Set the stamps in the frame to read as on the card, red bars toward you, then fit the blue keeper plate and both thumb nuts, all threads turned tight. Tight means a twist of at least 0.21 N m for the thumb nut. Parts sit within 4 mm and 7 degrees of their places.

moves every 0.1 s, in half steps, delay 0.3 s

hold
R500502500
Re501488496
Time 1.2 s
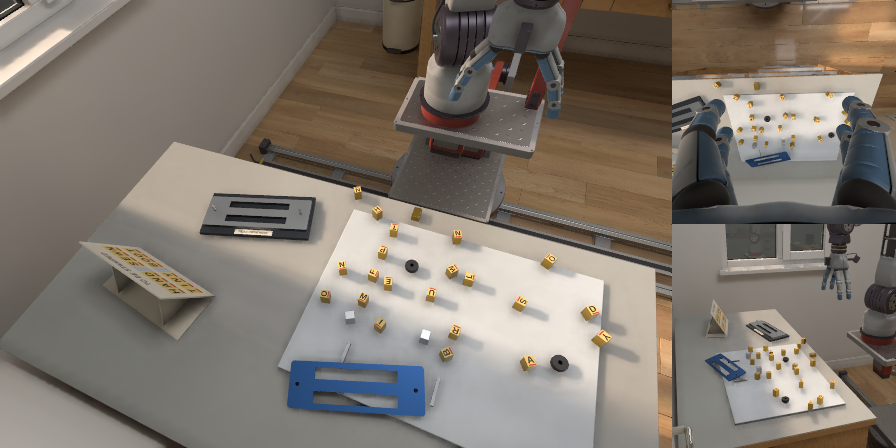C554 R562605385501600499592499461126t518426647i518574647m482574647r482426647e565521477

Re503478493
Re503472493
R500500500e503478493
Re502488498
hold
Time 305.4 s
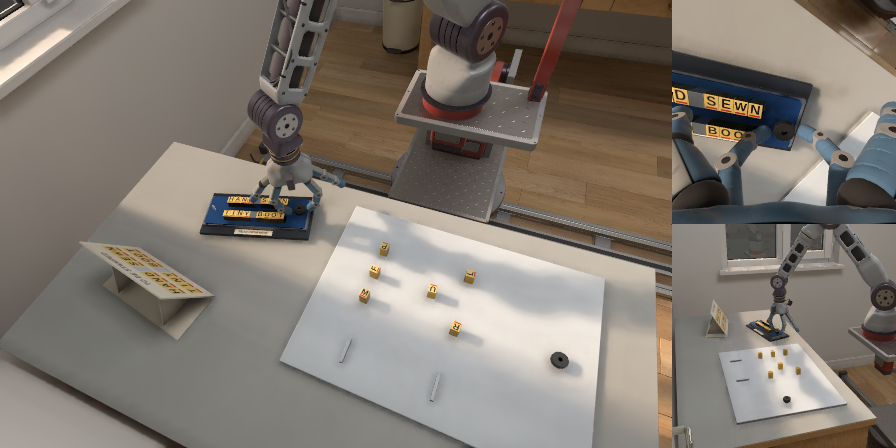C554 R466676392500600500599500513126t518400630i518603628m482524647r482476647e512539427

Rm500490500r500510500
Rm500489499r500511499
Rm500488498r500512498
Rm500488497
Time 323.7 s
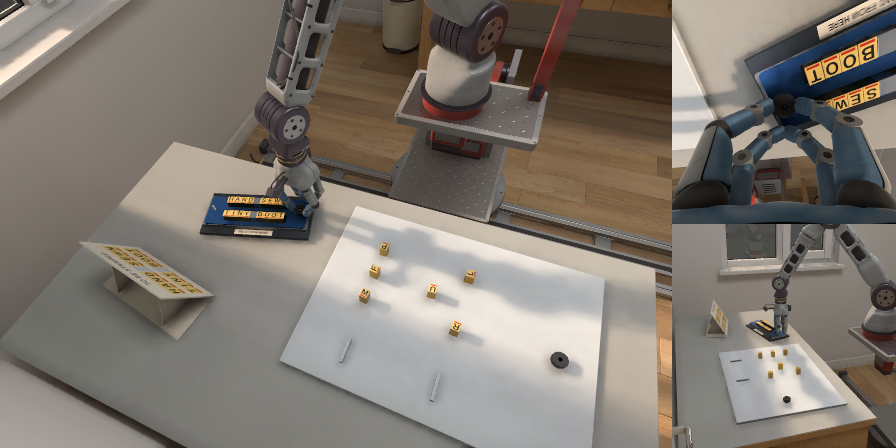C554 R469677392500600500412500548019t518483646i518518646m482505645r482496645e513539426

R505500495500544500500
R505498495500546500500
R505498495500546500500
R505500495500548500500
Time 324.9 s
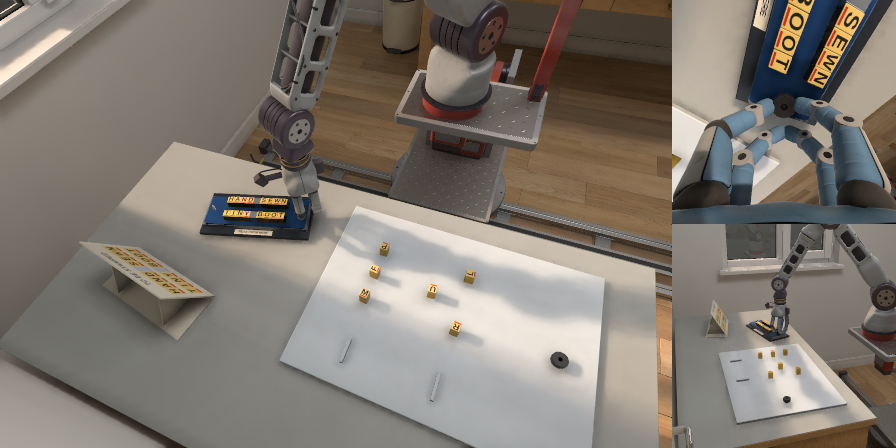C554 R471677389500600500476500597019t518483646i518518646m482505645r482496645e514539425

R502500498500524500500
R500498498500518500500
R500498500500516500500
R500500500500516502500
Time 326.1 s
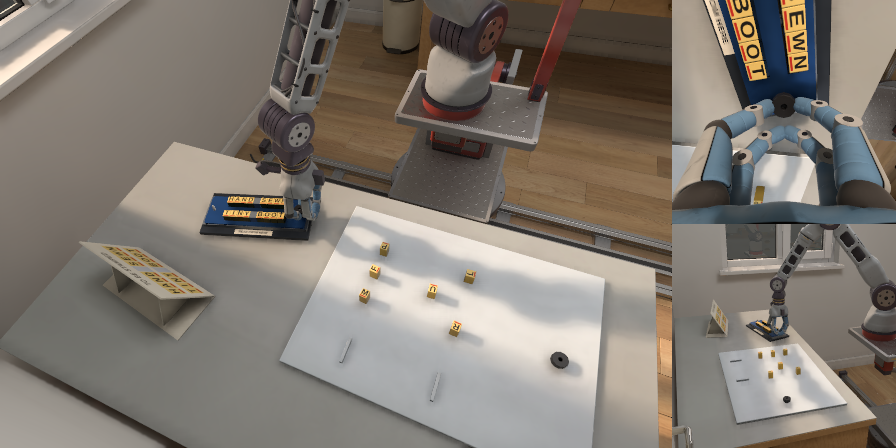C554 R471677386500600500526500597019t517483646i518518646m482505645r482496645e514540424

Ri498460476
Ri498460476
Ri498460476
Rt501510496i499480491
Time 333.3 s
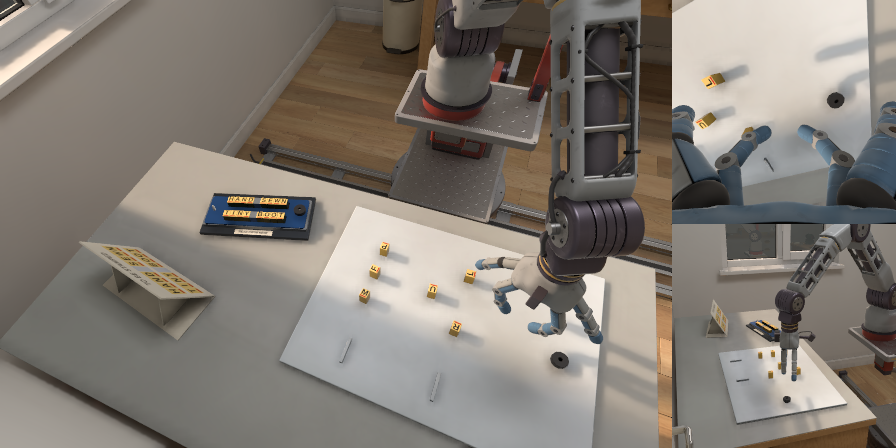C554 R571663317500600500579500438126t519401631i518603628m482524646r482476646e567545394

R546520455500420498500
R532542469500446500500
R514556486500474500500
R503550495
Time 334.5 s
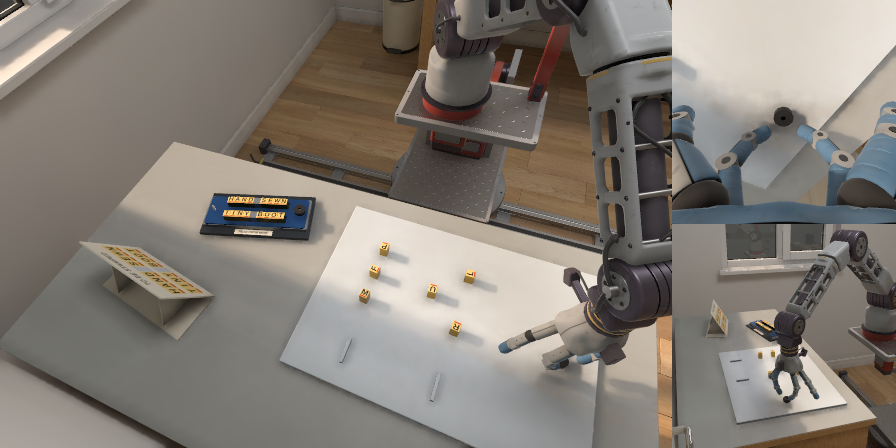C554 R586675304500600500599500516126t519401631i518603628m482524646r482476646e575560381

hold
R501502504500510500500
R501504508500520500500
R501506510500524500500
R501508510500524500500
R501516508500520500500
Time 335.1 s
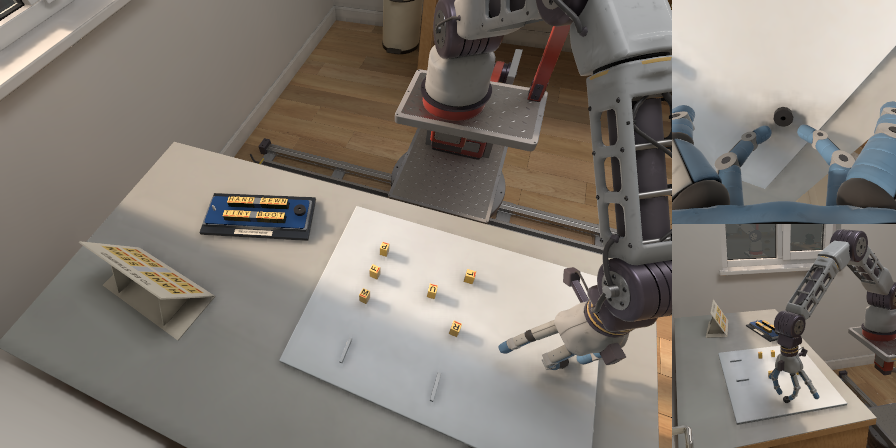C554 R586676305500600501599500512126t519401631i518603628m482524646r482476646e575560381

R503520506500514500500
R501520504500508500500
R500514502
R500510500
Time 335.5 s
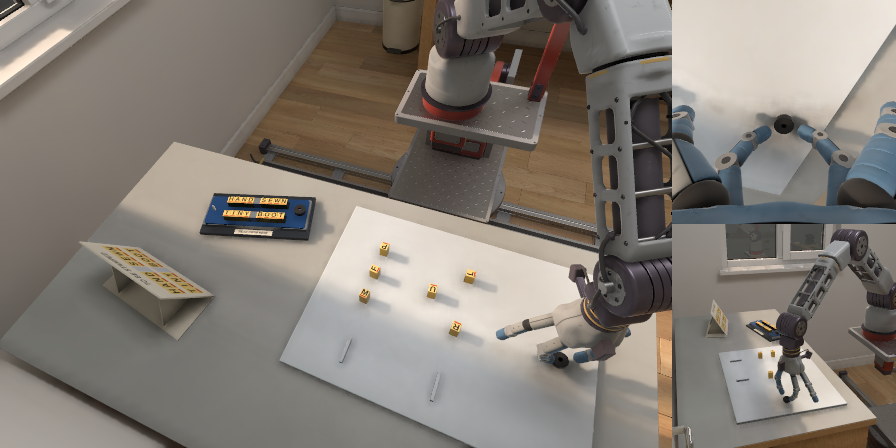C554 R586678306500600501600500498126t519401631i518603628m482524646r482476646e576560381

hold
R500500500
hold
Rm500491500r500509500
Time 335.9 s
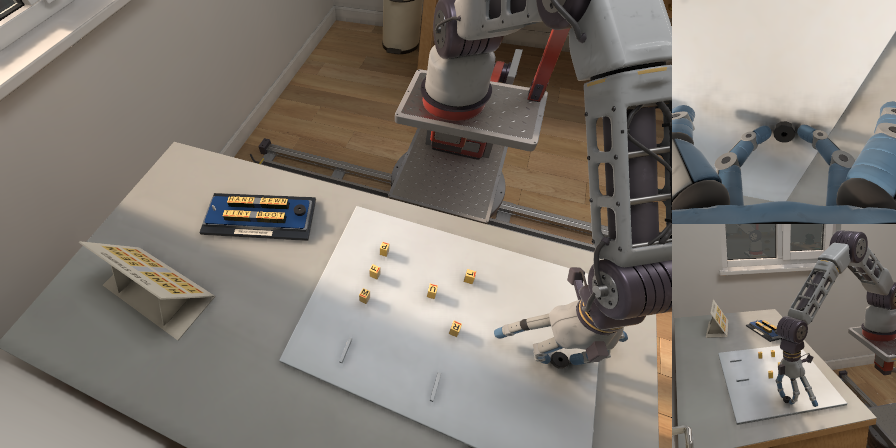C554 R586681307500600501600500494126t519401631i518603628m482524646r482476646e576561380

Rm500492501r500508501
Rm500492501r500508501
Rm500491500r500509500
Rm500490500r500509500
Rm500489499r500511499
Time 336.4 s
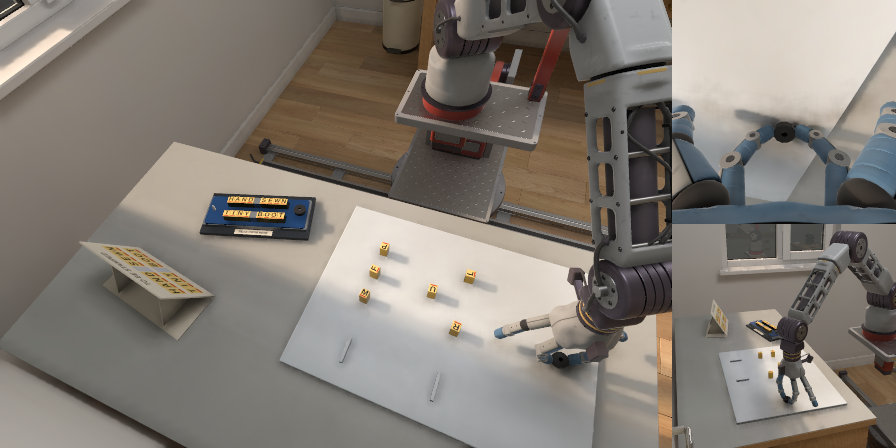C554 R586681307500600501600500494126t519401631i518603628m482520647r482481647e576561380

hold
hold
hold
hold
R500490500
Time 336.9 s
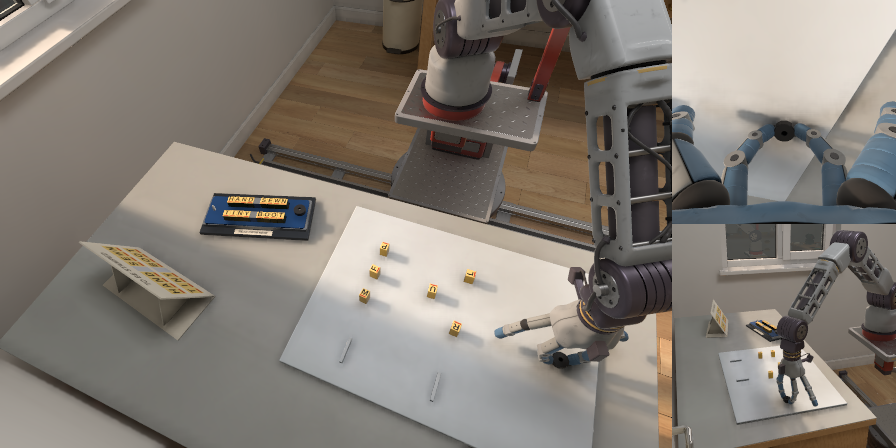C554 R586680307500600500600500494126t519401631i518603628m482519650r482481650e576561381

R500472500
R498444500
R490426503
R463434520500498500500
R435458536
R414480547500496500500
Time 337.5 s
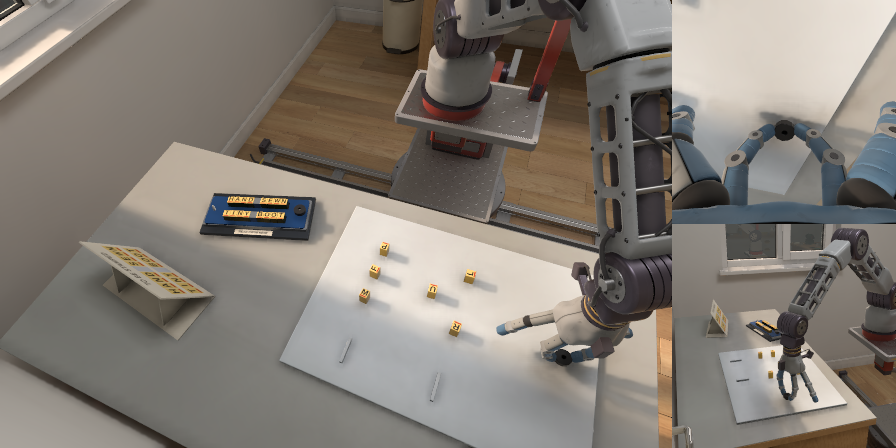C554 R586672307500600500600500494126t519401631i518603628m482519650r482481650e575556385

R408494550
R407500551500496500500
R407500551
R407500551502496500500
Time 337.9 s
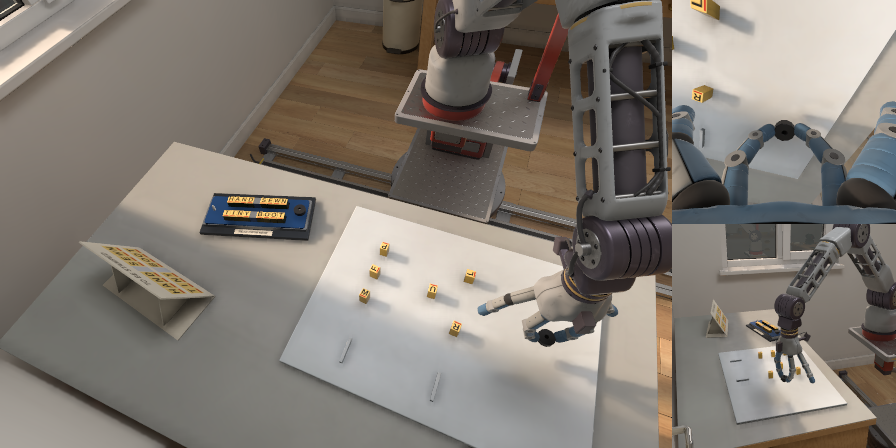C554 R572665314500600500600500496126t519401631i518603628m482519650r482481650e566547392

R408500550
R408500550500496502500
R407498553500496502500
R407500551
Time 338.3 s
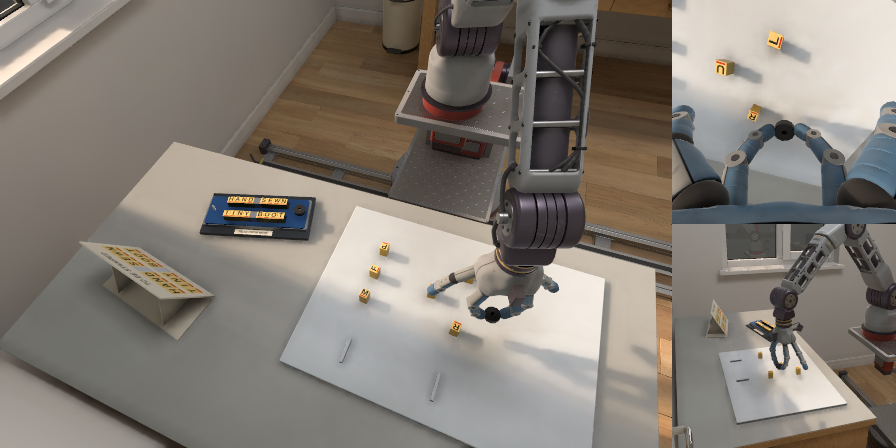C554 R554665323501600500600499498126t519401631i518603628m482519650r482481650e559543396

R407498551500498500500
R408500550500496500500
R408500550
R408500550502496502500
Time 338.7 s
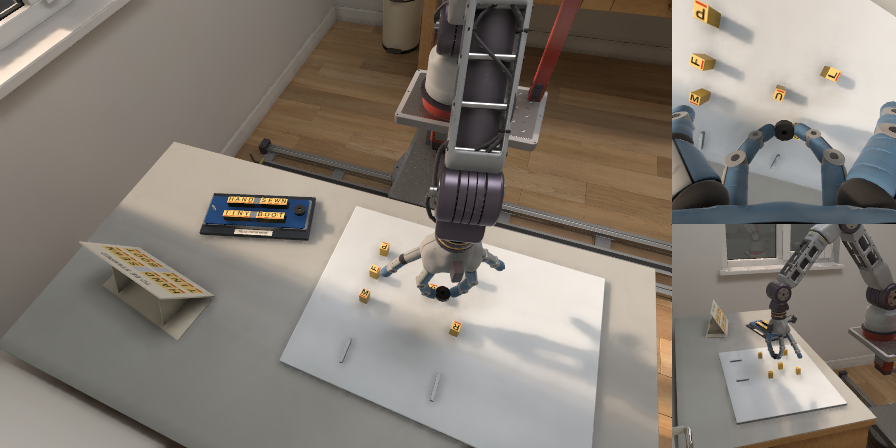C554 R534665334500600500600500501126t519401631i518603628m482519650r482481650e550539402

R407498551
R407500551500496500500
R407500553
R408500550500496500500
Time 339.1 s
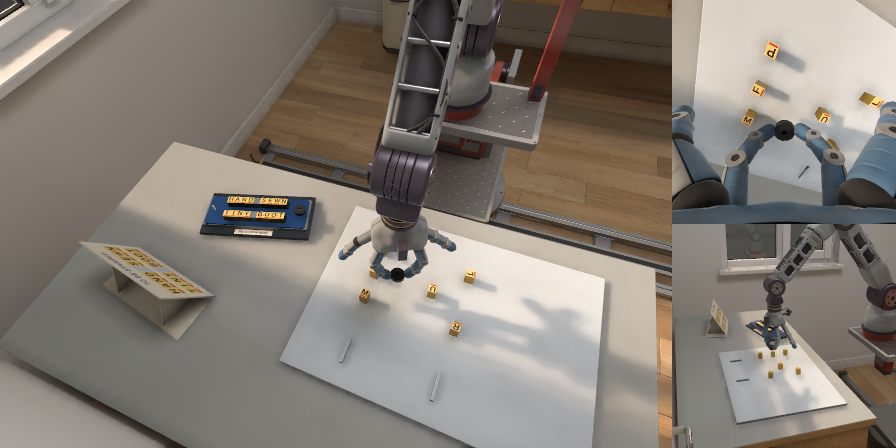C554 R515665344500600500600500504126t519401631i518603628m482519650r482481650e540537408

R408500550
R407500551502498502500
R407500551500496502500
R407500551
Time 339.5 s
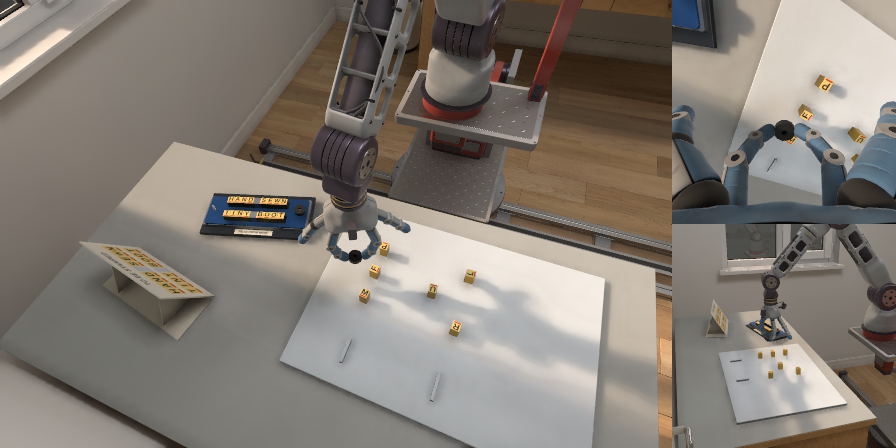C554 R493664356501600500600499507126t519401631i518603628m482519650r482481650e528537414

R407500551500496500500
R408500550
R408500550500498502500
R407500551500496502500
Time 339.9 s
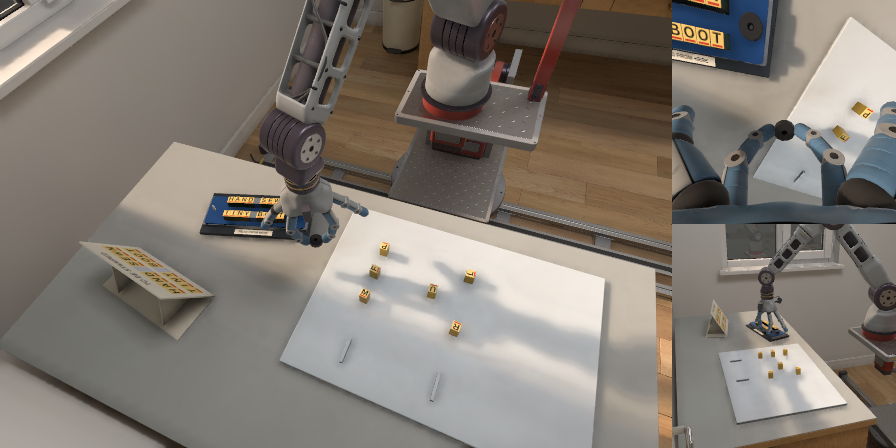C554 R475664365500600500600500509126t519401631i518603628m482519650r482481650e521539418

R406502549
R407502551502496500500
R408500550
R408500550500496502500
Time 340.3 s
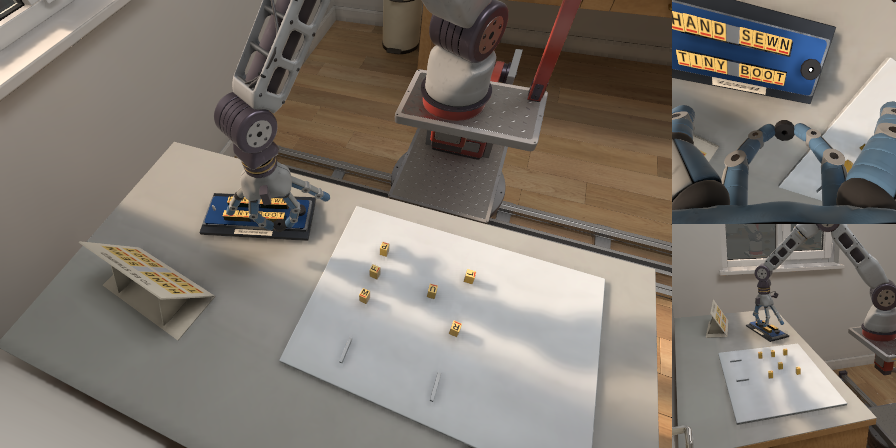C554 R456664375500600500599500511126t519401631i518603628m482519650r482481650e511542422

R407500551
R408500550500498500500
R412502548500498500500
R425504540500496502500
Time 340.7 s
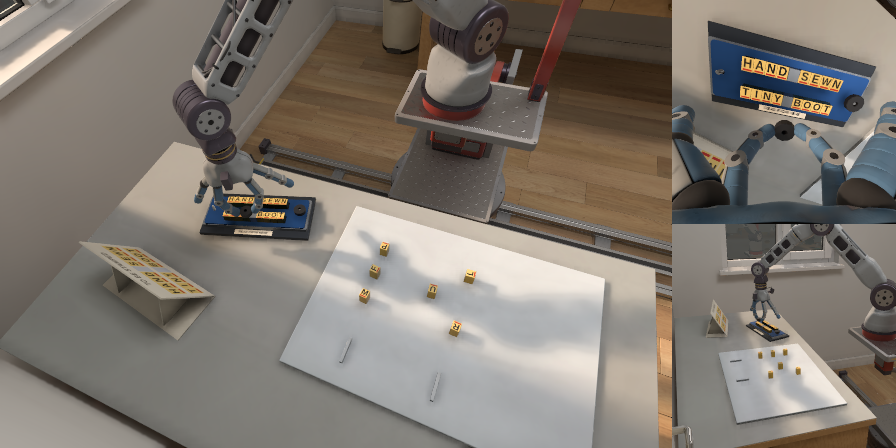C554 R436665386500600501599500514126t519401631i518603628m482519650r482481650e501548427

R440510531
R465516520
R485520508
R496514501
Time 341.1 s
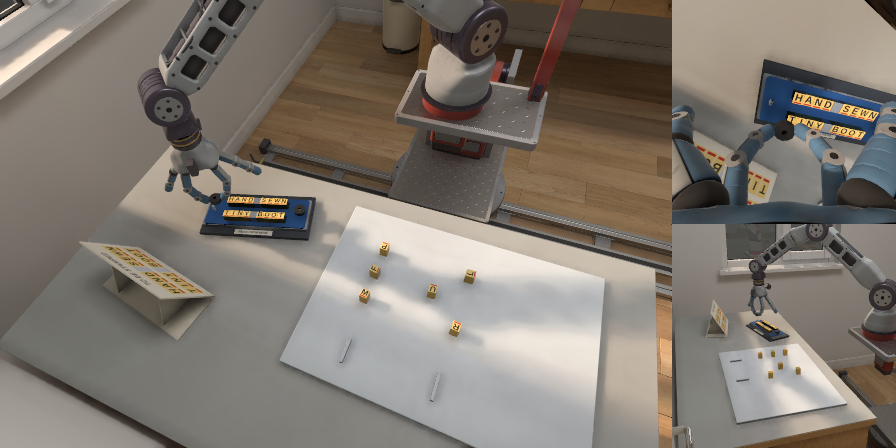C554 R418665395500600500599500516126t519401631i518603628m482519650r482481650e491555431

hold
hold
hold
hold
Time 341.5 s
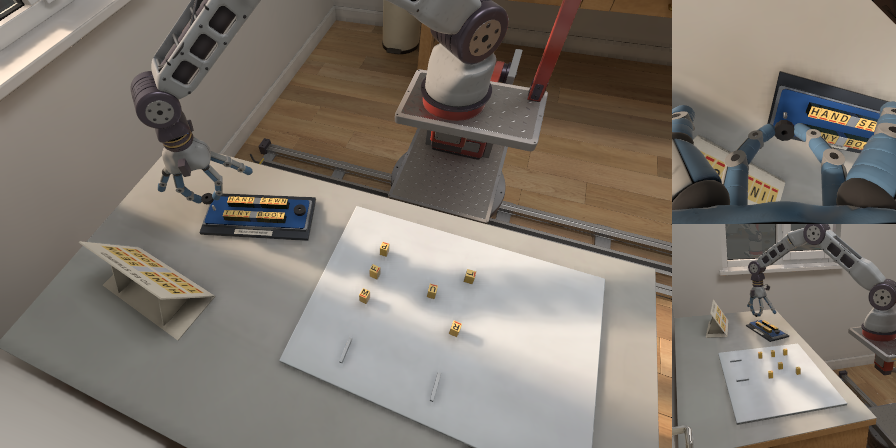C554 R413668398500600501599500516126t519401631i518603628m482519650r482481650e487559432

R502502502
R502506502
R502510502
R502512502
R502510502
R500510502
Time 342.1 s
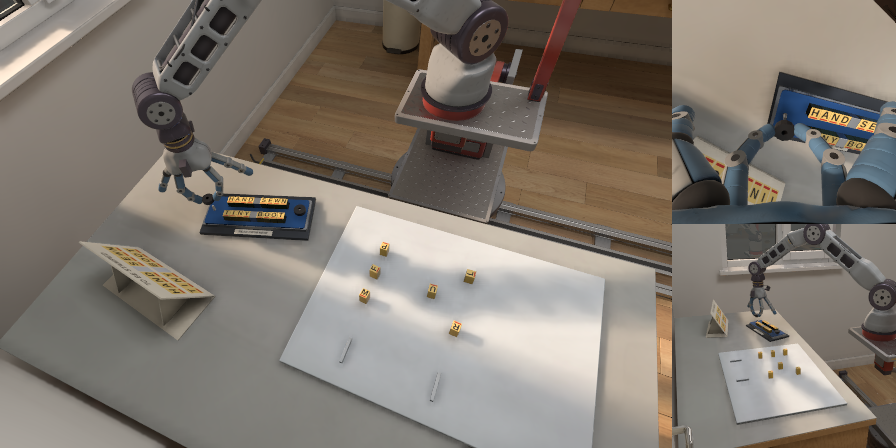C554 R413669398499600501599500516126t519401631i518603628m482519650r482481650e487559432

R500510500
R500508500
R500506500
R500506500
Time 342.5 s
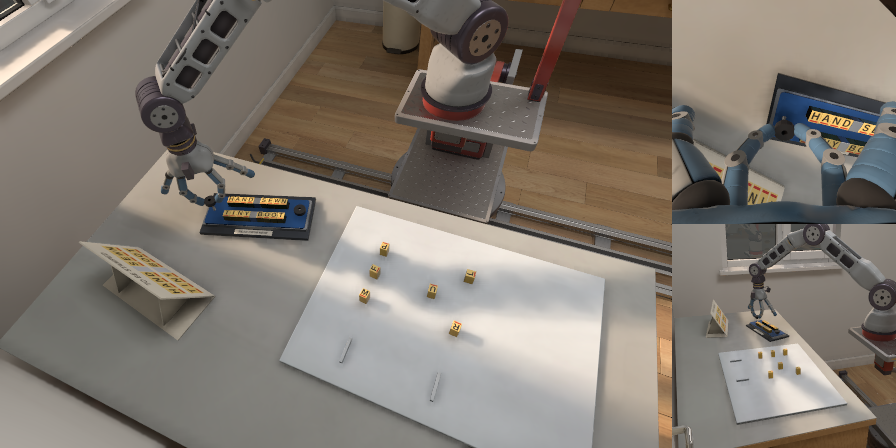C554 R413671398500600501599500516126t519401631i518603628m482519650r482481650e487559432

R500508500
R500510500
R500510500
R500510500
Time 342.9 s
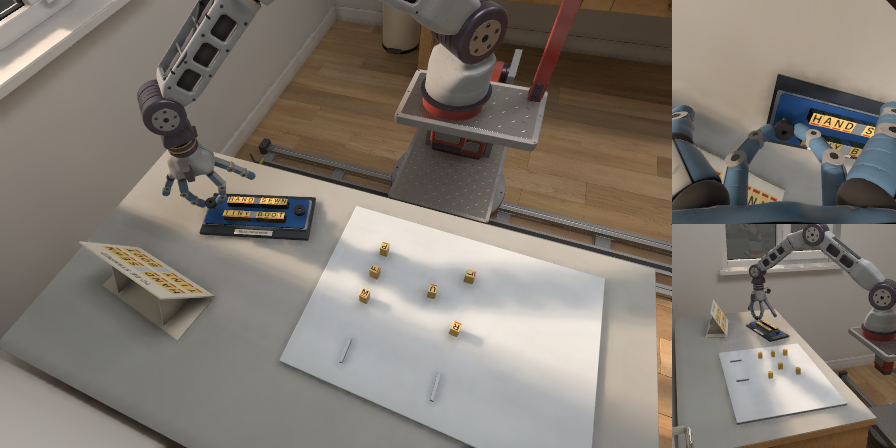C554 R413673398500600501599500516126t519401631i518603628m482519650r482481650e486560432

R500508500
R500506500
R500498500
hold
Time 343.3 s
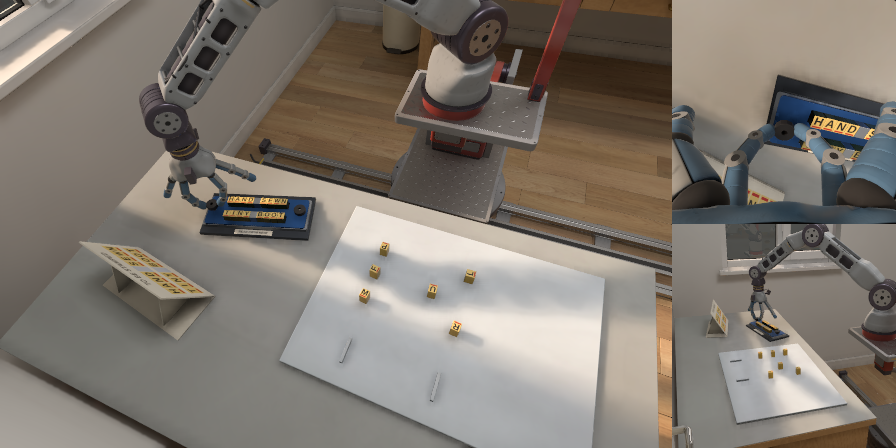C554 R413675398500600501599500516126t519401631i518603628m482519650r482481650e486561431

hold
hold
hold
hold
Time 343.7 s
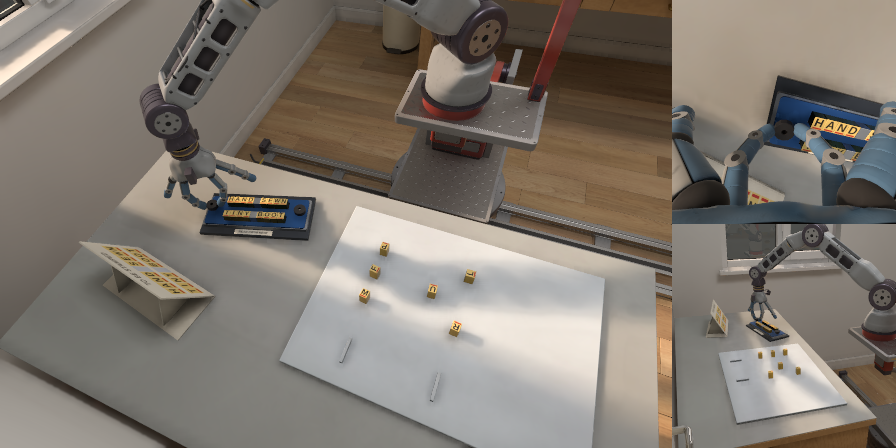C554 R413675399500600501599500516126t519401631i518603628m482519650r482481650e485561431

R506500499500528500500
R510500499500560500500
R516500496500590500500
R517500493500610500500
R519500489500620500500
R516500485500622502500
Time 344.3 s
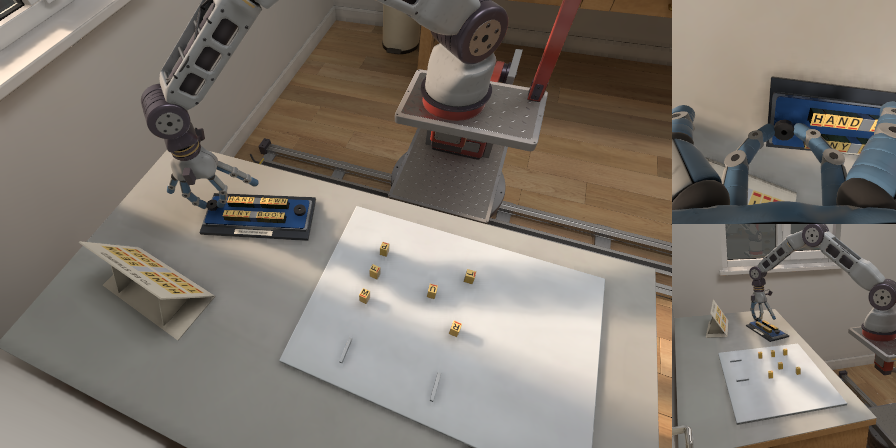C554 R415675399500600501599500488126t519401631i518603628m482519650r482481650e486560431

R511500482500622502500
R509500480500620500500
R503500479500620500500
R499500480500622500500
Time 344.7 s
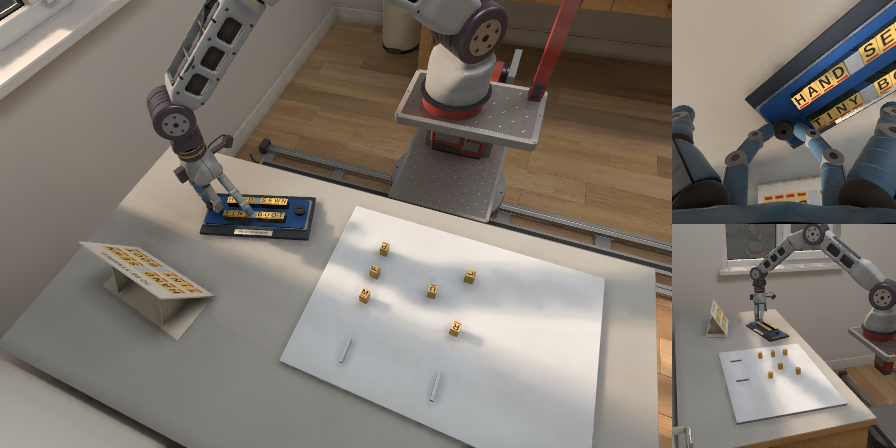C554 R418675397500600500564500423126t519401631i518603628m482518650r482481650e488559430

R495500481500622500500
R491500481500620502500
R487500484500620502500
R484500486500622502500
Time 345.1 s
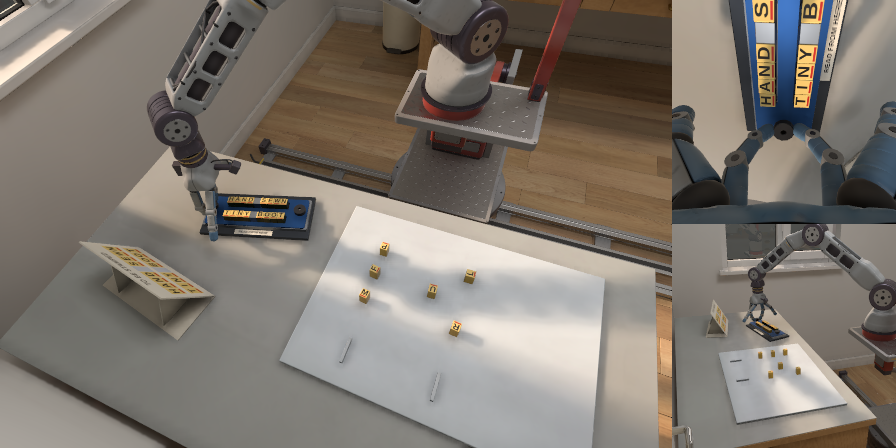C554 R419675393500600500482500402126t519401631i518603628m482518650r482481650e488560428

R482500491500622500500
R481500495500620502500
R480500499500620502500
R480500503500622502500
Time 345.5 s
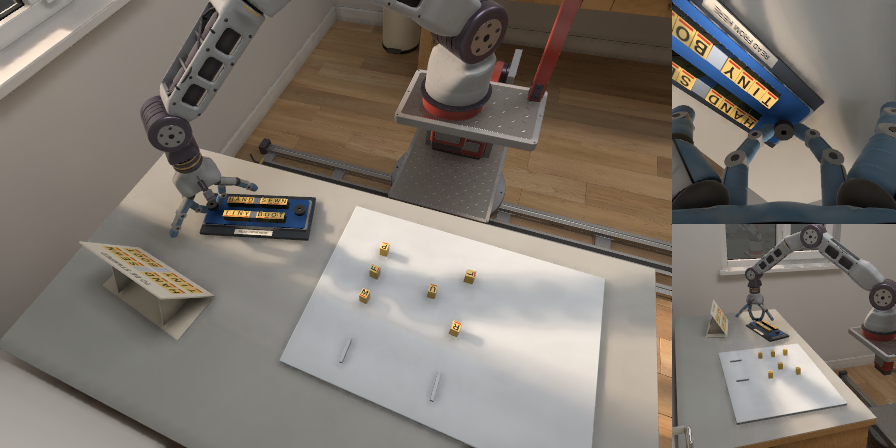C554 R416675389500600500408500460126t519401631i518603628m482518650r482481650e486563426

R483500509500622502500
R486500512500622502500
R488500514500622502500
R491500518500622502500
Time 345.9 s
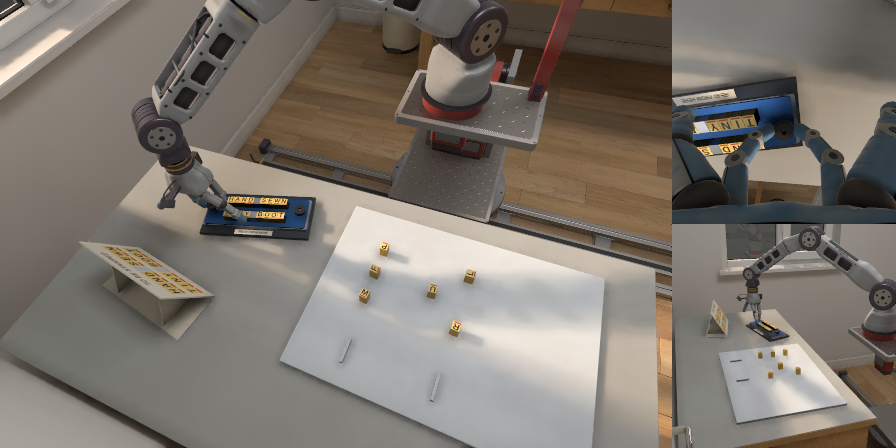C554 R412675389500600500411500545126t519401631i518603628m482519650r482481650e484566427

R495500519500620500500
R499500520500620500500
R505500519500622502500
R509500517502618502500
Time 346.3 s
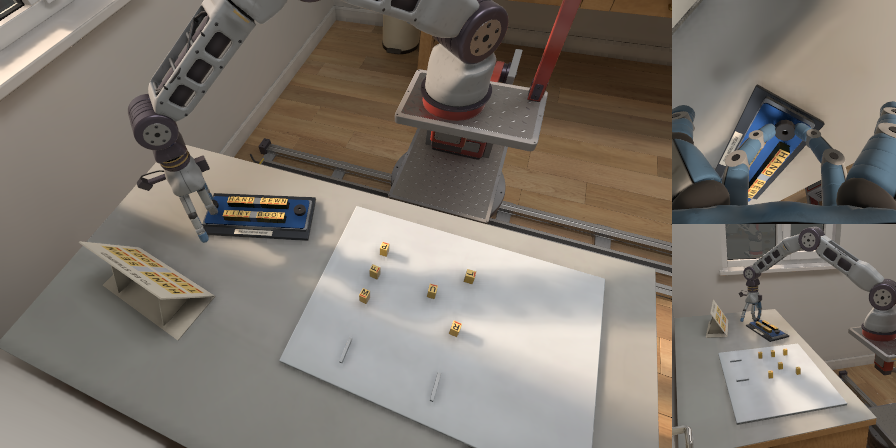C554 R410675392500600500467500595126t519401631i518603628m482520650r482482650e483566428

R508500513500602500500
R510500511500578500500
R507500505500546500500
hold
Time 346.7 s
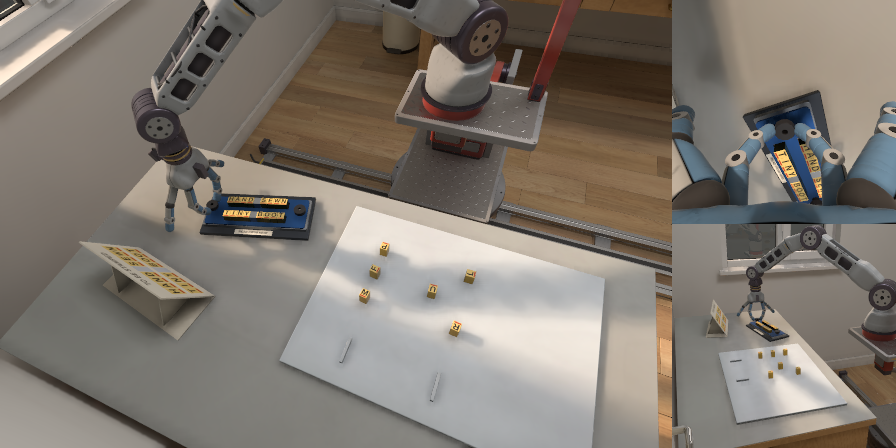C554 R410675396499600500551500586126t519401631i518603628m482520650r482482650e484564430

hold
hold
Rm500503500r500494500
Rm500505500r500491500
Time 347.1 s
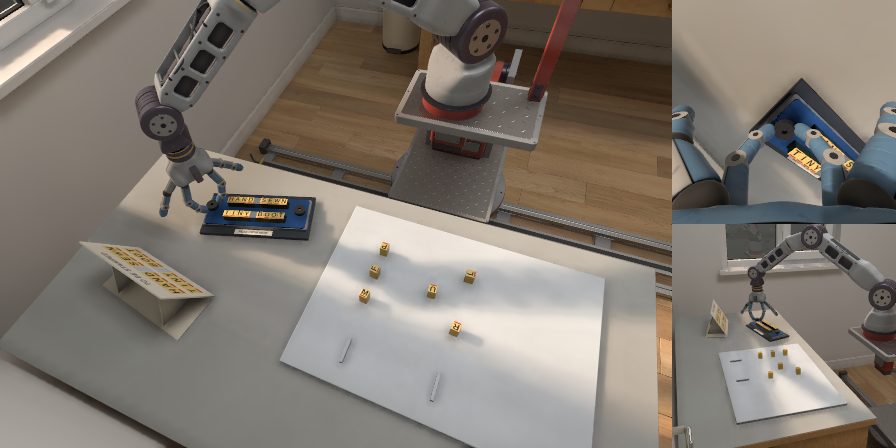C554 R411675397500600500579500561126t519401631i518603628m482519650r482482650e484563431

Rm500506500r500489500
Rm500503500r500495500
Rm500501498r500501498
Rm500500498
Rm500501498r500502498
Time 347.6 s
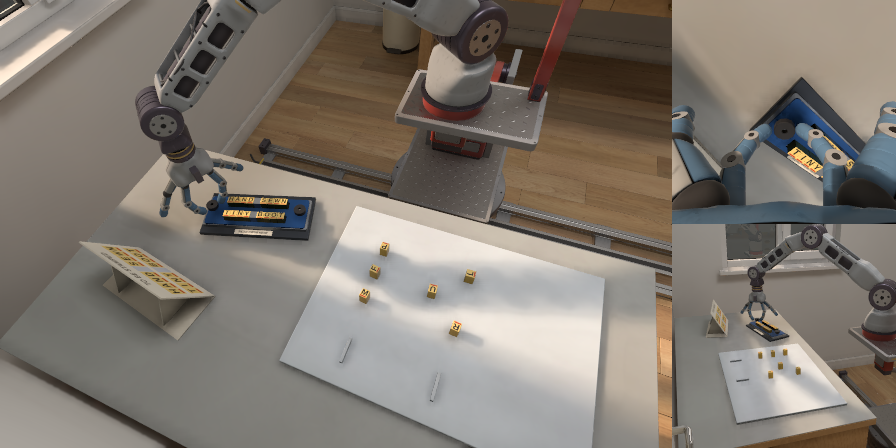C554 R411675397500600500579500561126t519401631i518603628m482523650r482475650e484563431

Rm500501498r500501498
hold
Rr500500499
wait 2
R496502499500472500500
R491502495500438500500
R490502489500408500500
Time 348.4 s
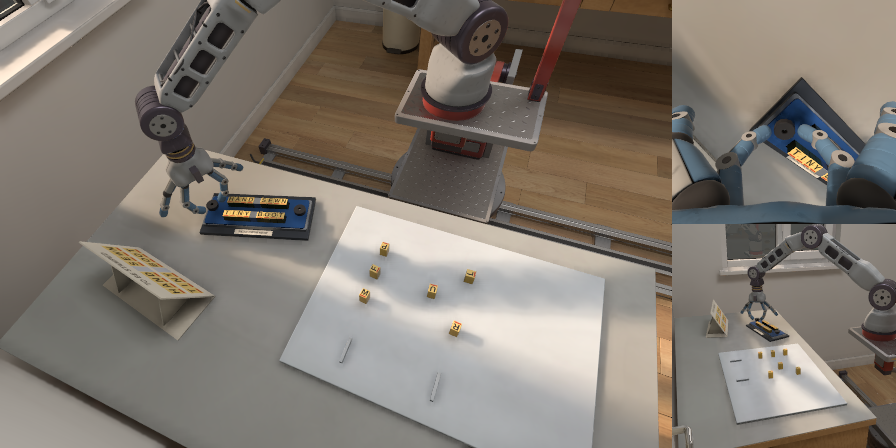C554 R411675397500600500579500562126t519401631i518603628m482525647r482476647e484563431

R491500483500390500500
R495500481500380498500
R497500480500378498500
R503498481500378500500
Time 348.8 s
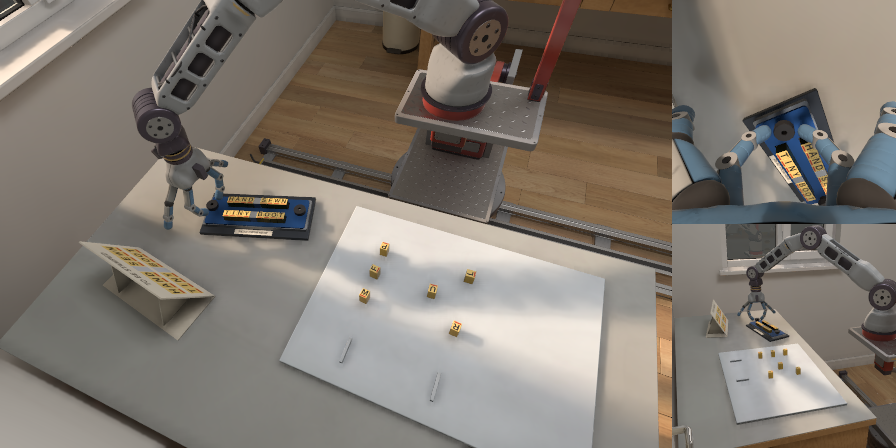C554 R410675396499600500540500591126t519401631i518603628m482525647r482476647e484564430

R507500483498378500500
R512498484498378498500
R514500488500378498500
R517498489500378500500
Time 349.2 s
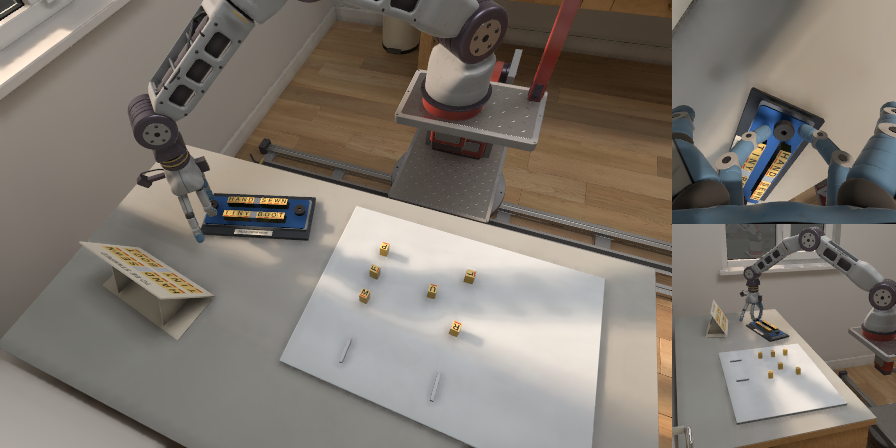C554 R410675392499600500455500589126t519401631i518603628m482525647r482476647e483566428

R517500493500378500500
R518498499500378498500
R521500503500378498500
R519500505498378498500
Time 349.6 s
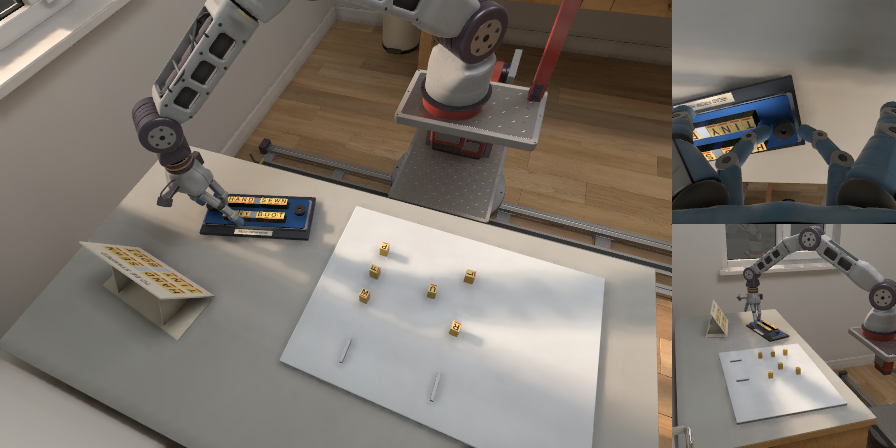C554 R413675389500600500402500522126t519401631i518603628m482525647r482476647e485565427

R518500509500378498500
R512500514500378498500
R511500517500378498500
R505500519500378498500
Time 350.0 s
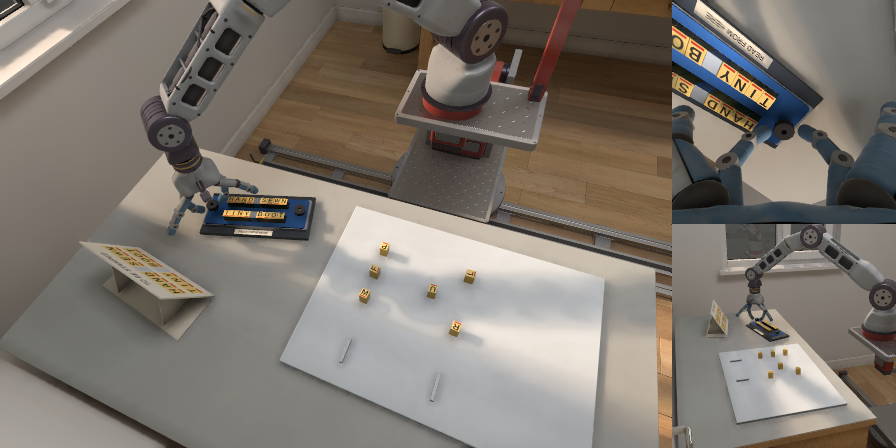C554 R417675390500600499421500438126t519401631i518603628m482525647r482476647e487562427

R503500520500378500500
R497502519500378500500
R495500519500378498500
R491502518500378498500
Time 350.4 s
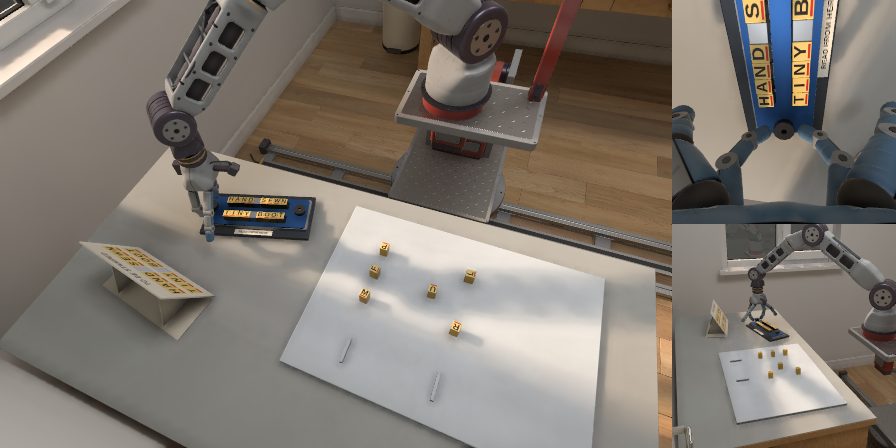C554 R419675394500600500498500400126t519401631i518603628m482525647r482476647e488560429

R486500514500378498500
R483502509500378500500
R483502507500382500500
R484502504500398500500
